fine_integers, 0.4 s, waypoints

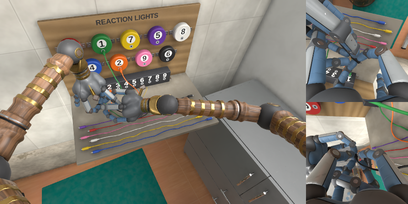R 712 181 173, 52 78 -34, -72 19 -67, 26, tips 0 -23 179, 23 0 179, 0 23 179, -22 0 179. L 731 208 161, -11 -17 -98, -84 55 0, 7, tips 0 13 162, 122 0 175, 0 -13 162, -121 0 175. Base. Camera 169 184 821, 60 -24 -77, -33 -94 4
71233,18097,17281,-14917,12135,1354,2552,0,-2255,17898,2262,-15,17900,10,2257,17902,-2241,14,17914,73090,20756,16067,14071,-26080,1411,663,0,1290,16200,12233,-3,17513,-39,-1332,16193,-12087,25,17537,0,0,0

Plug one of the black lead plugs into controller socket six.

71235,18004,17302,-14871,12158,1418,860,0,-1374,17893,1419,-15,17912,10,1414,17914,-1250,14,17918,73099,20797,16081,14070,-26077,1414,0,0,576,15678,12888,-14,17053,-18,-187,15372,-12057,24,17553,62,-14,-6
